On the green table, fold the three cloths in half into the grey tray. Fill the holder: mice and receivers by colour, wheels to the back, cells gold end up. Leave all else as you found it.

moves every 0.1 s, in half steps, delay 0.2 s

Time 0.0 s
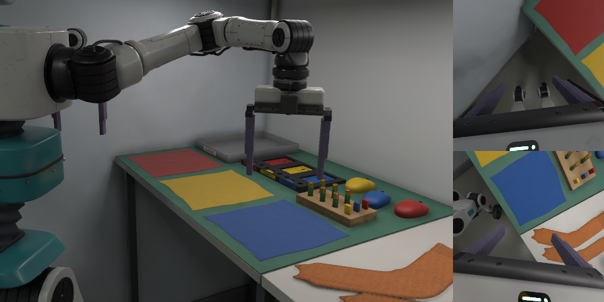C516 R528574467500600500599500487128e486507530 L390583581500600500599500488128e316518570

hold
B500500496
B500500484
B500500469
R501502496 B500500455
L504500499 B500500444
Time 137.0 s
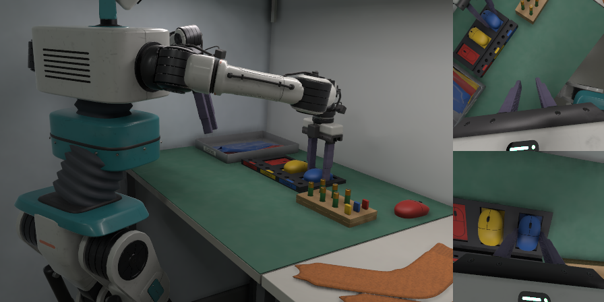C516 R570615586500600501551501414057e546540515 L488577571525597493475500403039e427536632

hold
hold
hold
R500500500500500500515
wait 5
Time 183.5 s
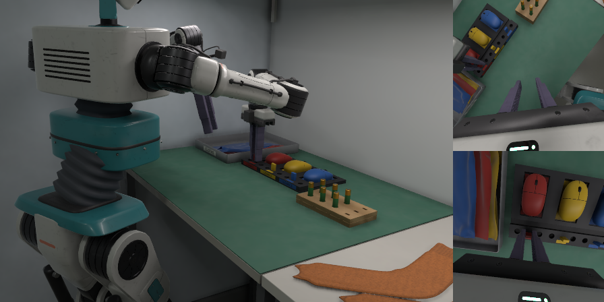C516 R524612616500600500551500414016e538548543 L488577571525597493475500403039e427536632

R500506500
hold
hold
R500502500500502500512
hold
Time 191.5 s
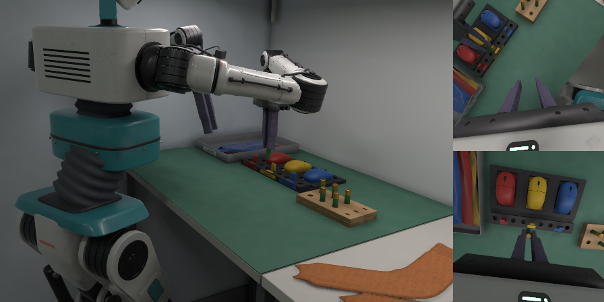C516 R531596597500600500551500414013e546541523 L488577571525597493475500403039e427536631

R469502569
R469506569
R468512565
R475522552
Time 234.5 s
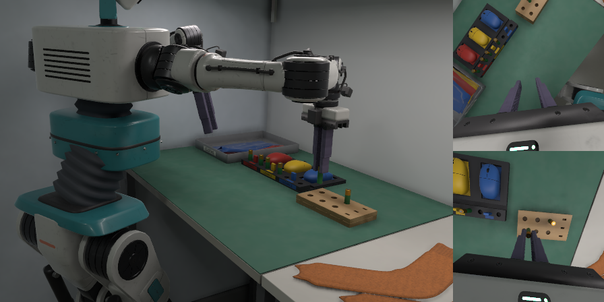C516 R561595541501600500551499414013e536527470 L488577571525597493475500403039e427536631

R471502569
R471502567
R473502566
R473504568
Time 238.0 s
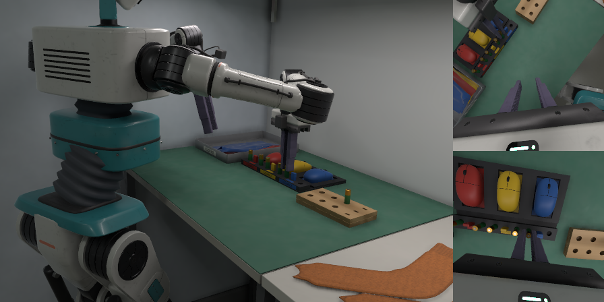C516 R545608580500600500551500414013e546543505 L488577571525597493475500403039e427536631

hold
hold
R502502500500500500509
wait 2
R500500500
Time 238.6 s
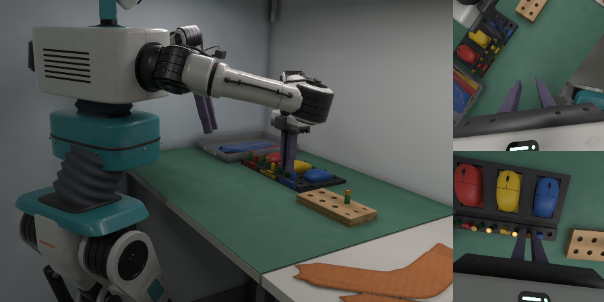C516 R545609580500600500551500414013e546544505 L488577571525597493475500403039e427536631

R498492500
R498480500
R502466498
R507456491
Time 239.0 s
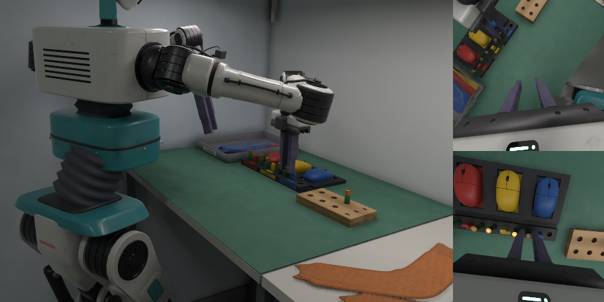C516 R545609580500600500551500414022e546544505 L488577571525597493475500403039e427536631

R517456474
R528466456
R537480443
R540492438
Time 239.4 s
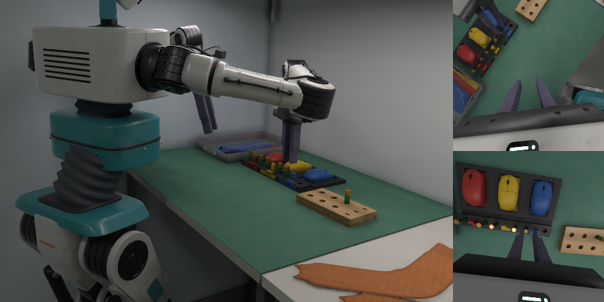C516 R546601579500600500551500414022e546541503 L488577571525597493475500403039e427536632

R540498436
R540498436
R540500438500500500504
R542500438
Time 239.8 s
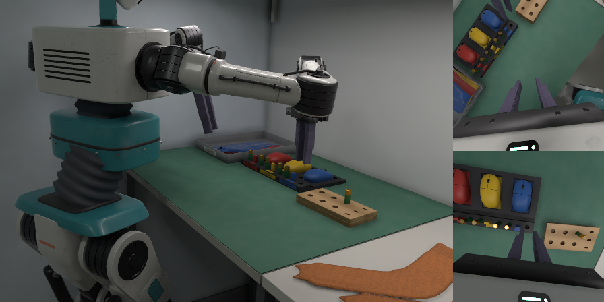C516 R556597564500600500551500414022e544536490 L488577571525597493475499403039e427536632

R542500436498500500505
R540500436
R540500438
R540502436
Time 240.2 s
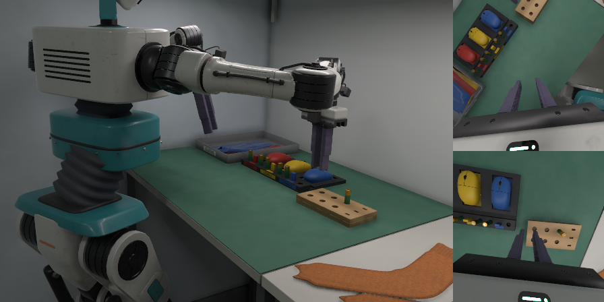C516 R564597550500600500551500414028e540531479 L488577571525597493475499403039e427536632

R542506438
R540514438
R531526449
R520536469
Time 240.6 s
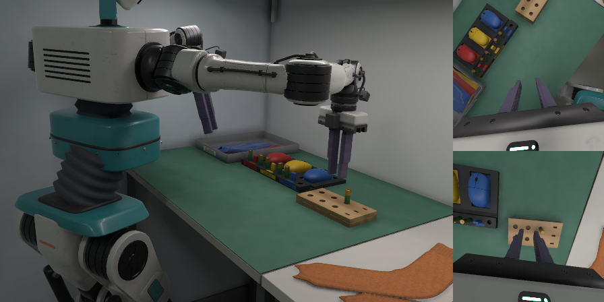C516 R573597535500600500551500414027e536527471 L488577571525597493475499403039e427536632

R508538487500500498500
R503530495
R500520500
hold
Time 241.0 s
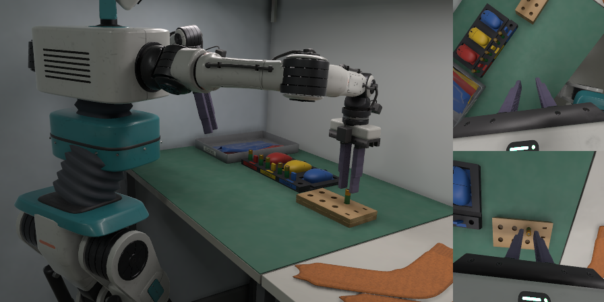C516 R578605528500600500551500414027e534525468 L488577571525597493475500403039e427536632

hold
hold
R500500500500500500497
hold
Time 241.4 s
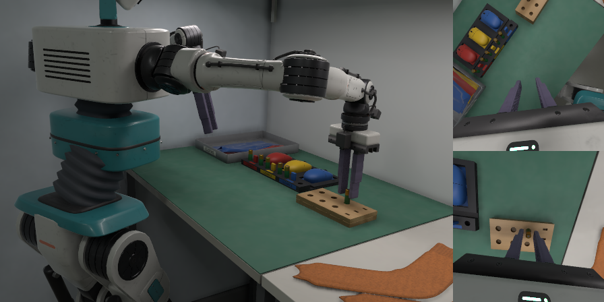C516 R578607528500600499551499414027e535525468 L488577571525597493475500403039e427536631

hold
R500500500500500500497
R500500500500500500497
R500500500500500500497
R500500500500500500497
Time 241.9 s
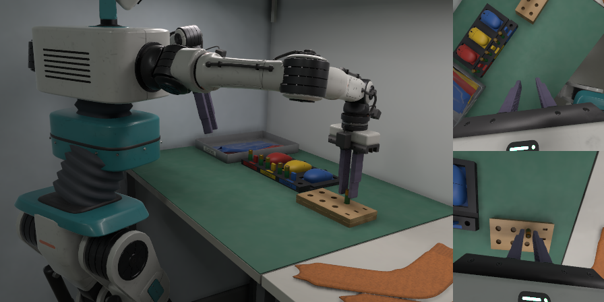C516 R578607528500600499551499414023e535525468 L488577571525597493475500403039e427536631

R500500500500500500497
R500500500500500500497
R500500500500500500497
R500500500500500500497
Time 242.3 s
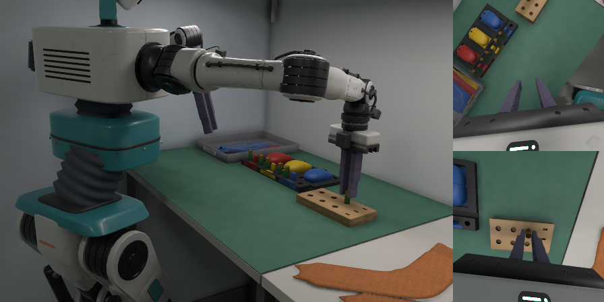C516 R578607528500600499551499414015e535525468 L488577571525597493475500403039e427536631

R500500500500500500497
hold
R500498500500500500497
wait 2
R500500500500500500497
hold
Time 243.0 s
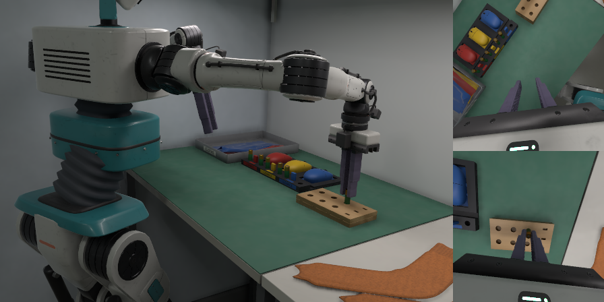C516 R578607528500600499551499414013e535525468 L488577571525597493475500403039e427536631

hold
R500494500
R500488500
R500484500
R498480502
R495470509
R488462518
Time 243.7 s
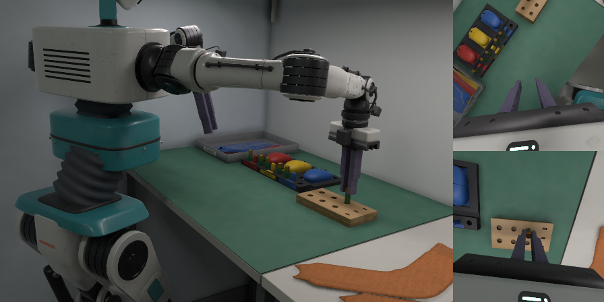C516 R578605528500600499551499414013e534525468 L488577571525597493475500403039e427536631

R476464533
R469470551
R463484557
R462496560
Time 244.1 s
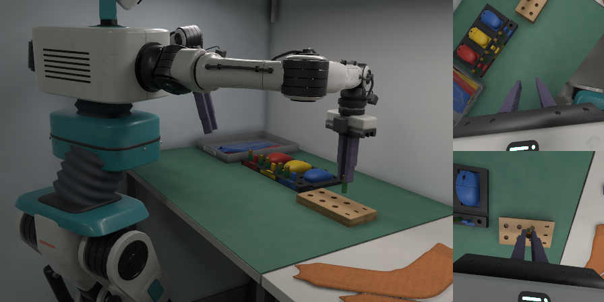C516 R575597532500600500551499414013e535526469 L488577571525597493475500403039e427536631

R460500562
R460502562
R460504562e520514542
R462506560e516514542
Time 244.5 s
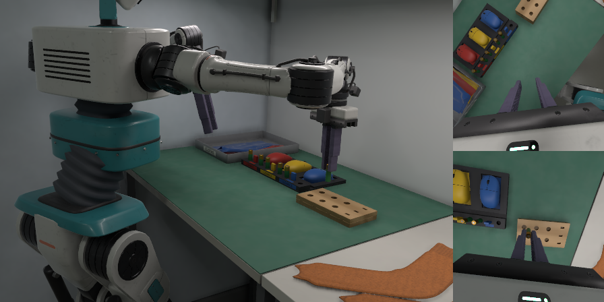C516 R567595545501600499551499414013e539530476 L488577571525597493475500403039e427536631

R462508560e514520543
R461516556e512522543
R472522546e509520537
R480528531e505516525
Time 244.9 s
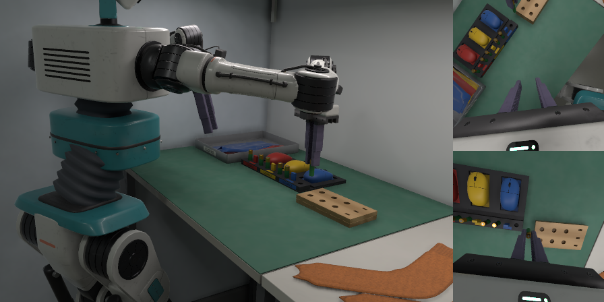C516 R558597559500600499551499414013e543534486 L488577571525597493475500403039e427536632

R490528515e502512512
R497524506502500500500e500504502
hold
R500504500
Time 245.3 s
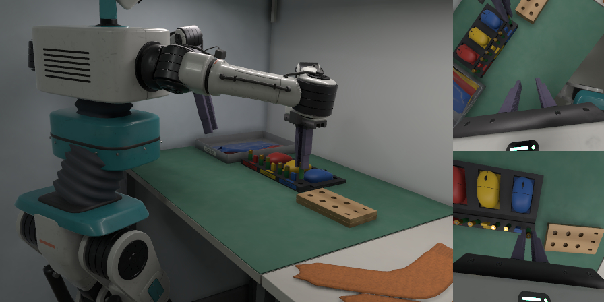C516 R554602566500600499551499414013e545538492 L488577571525597493475500403039e427536632

R500500500
hold
hold
hold
hold
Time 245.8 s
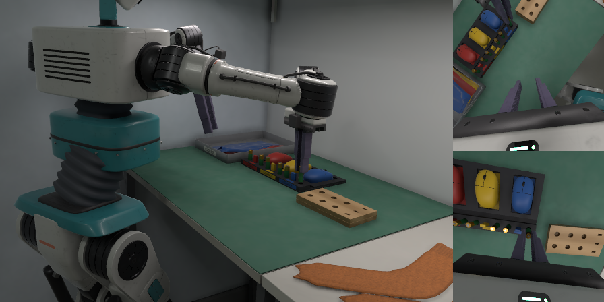C516 R554604567500600500551500414013e544538492 L488577571525597493475500403039e427536631

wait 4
R500502498
R500504498
R500506500
R500508500
R500508500
R500506500
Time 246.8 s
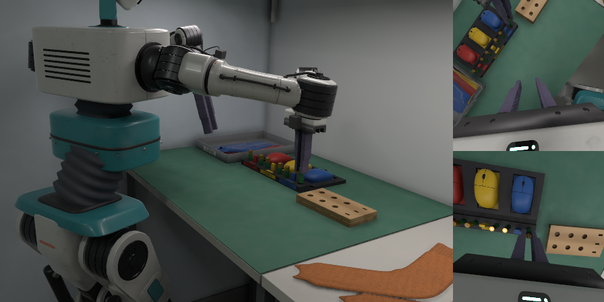C516 R554605566500600500551500414013e544538492 L488577571525597493475500403039e427536631

R500506500
R500506500
R500506500
R500506500
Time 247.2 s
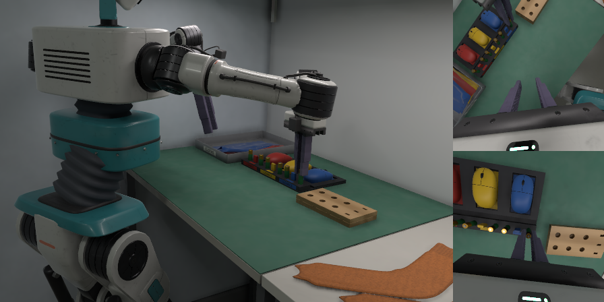C516 R554607566500600500551500414013e544539492 L488577571525597493475500403039e427536631

R498506500
R498504500
R500504500
R500506500
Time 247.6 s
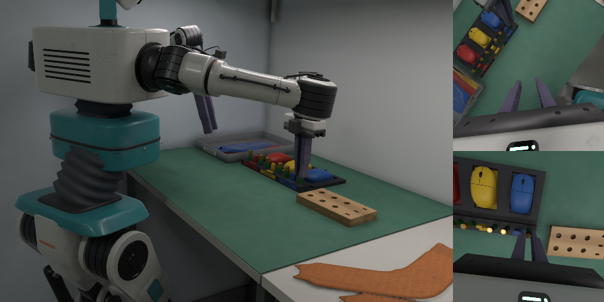C516 R553608566500600500551500414013e544539492 L488577571525597493475500403039e427536631

hold
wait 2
R500500500500500500509
hold
hold
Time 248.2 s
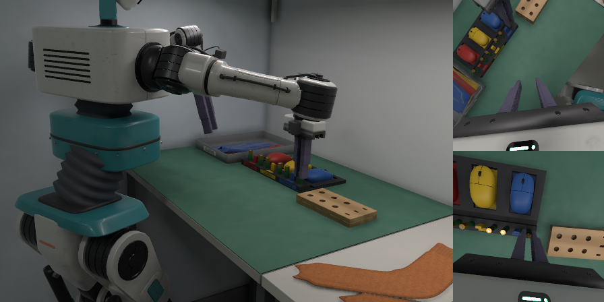C516 R553609566500600500551500414013e544539492 L488577571525597493475500403039e427536631

hold
R500494500
R500484500
R500472500
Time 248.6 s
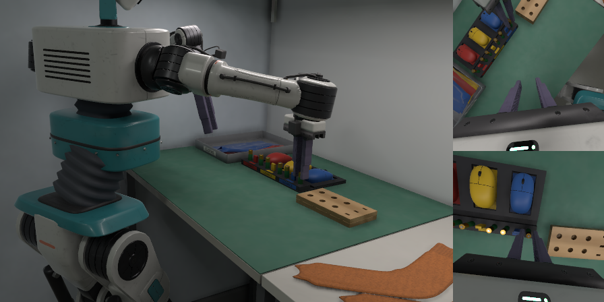C516 R553609566500600500551500414022e544539492 L488577571525597493475500403039e427536631

R500460500
R501450496500500498503
R501444490501500496500
R502444482507496491515
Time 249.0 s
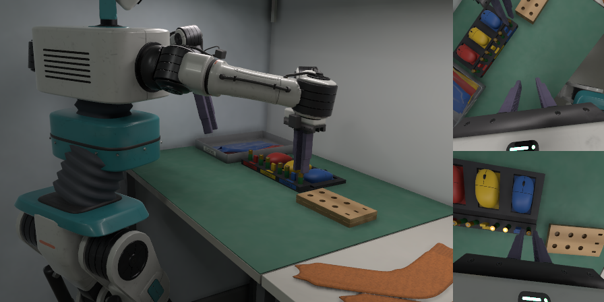C516 R553603566501600500551500414022e544538492 L488577571525597493475500403039e427536631

R502448471510492485500
R503452463512490482525
R505456459514488482500
R506458457514488482507
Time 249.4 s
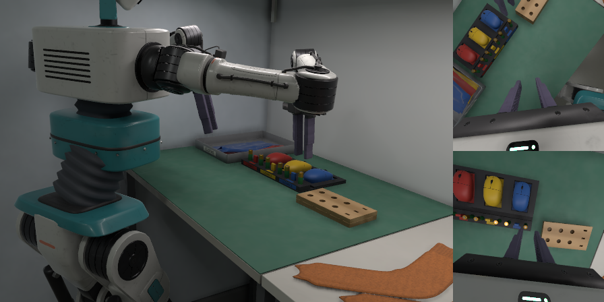C516 R554591562508600505554500416038e543533485 L488577571525597493475499403039e427536631

R508462455514488482500
R508466458512490484504
R509472464511492488500
R508480471507494493500
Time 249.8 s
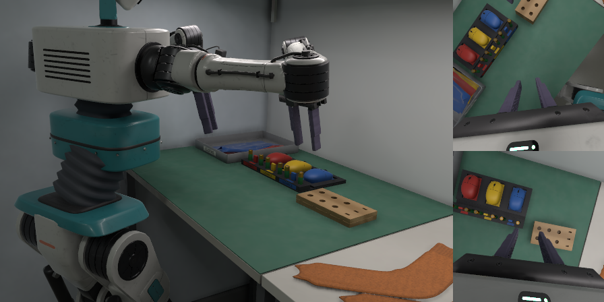C516 R555581553522596516561499421054e534525467 L488577571525597493475499403039e427536632

R505486477505496493500
R504492485503498495500
hold
hold
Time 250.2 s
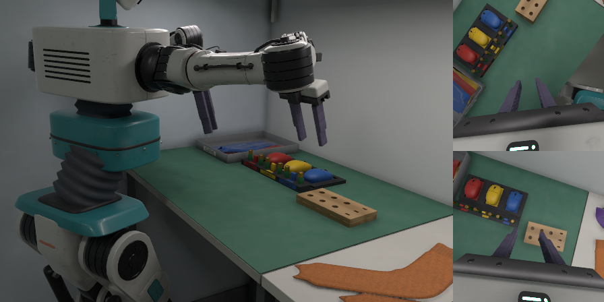C516 R556576546528593524565499424058e524519456 L488577571525597493475499403039e427536632

hold
R500500500
hold
hold
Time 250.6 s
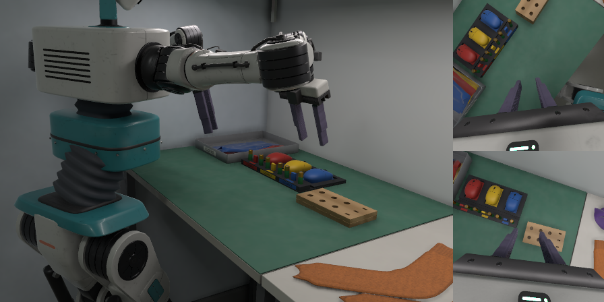C516 R557576545529593524565500424058e523518455 L488577571525597493475500403039e427536631

hold
hold
hold
hold
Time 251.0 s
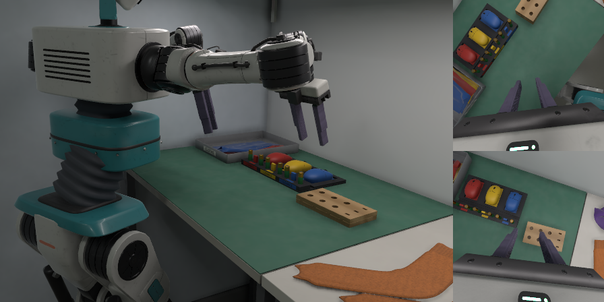C516 R557576545529593524565500424058e523518455 L488577571525597493475500403039e427536631

hold
hold
hold
hold
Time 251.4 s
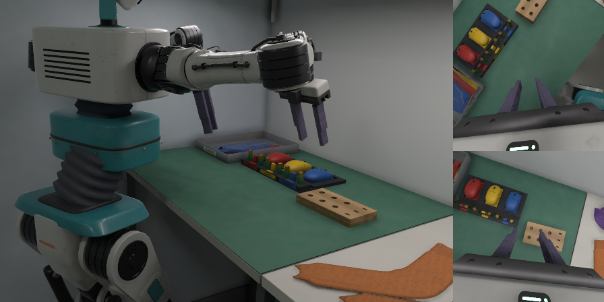C516 R557576545529593524565500424058e523518455 L488577571525597493475500403039e427536631

done
